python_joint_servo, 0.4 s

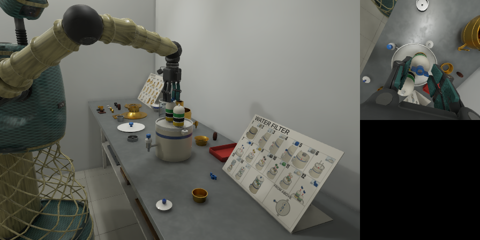R joints 121 20 66 91 -61 -79 -76, 758 32 299, 0 0 -100, 67 74 0, 50. Torso joints 551. Base. Camera 831 -1134 557, -2 95 -31, 100 3 4
arm.servo_j([2.111, 0.355, 1.159, 1.590, -1.061, -1.382, -1.327])
arm.gripper.move(0.050)
torso.move(0.551)
base.move(0.000, 0.000, 0.000)

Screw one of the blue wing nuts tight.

arm.servo_j([2.037, 0.381, 1.264, 1.593, -1.142, -1.452, -2.080])
